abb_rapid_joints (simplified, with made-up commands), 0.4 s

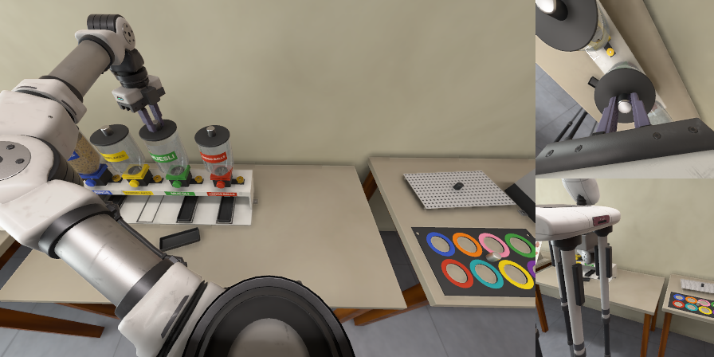R joints -67 110 89 65 73 99 -67, 759 335 388, 0 1 -100, 92 -39 0, 23. Torso joints 662. Base. Head 1 49. Camera 248 1 731, 66 1 -75, 1 -100 0
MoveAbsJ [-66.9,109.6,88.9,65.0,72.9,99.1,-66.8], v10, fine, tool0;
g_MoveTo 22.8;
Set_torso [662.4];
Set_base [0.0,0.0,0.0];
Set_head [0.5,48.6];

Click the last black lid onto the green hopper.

MoveAbsJ [-68.1,108.1,89.5,67.9,73.7,96.6,-68.1], v60, fine, tool0;
g_MoveTo 13.0;
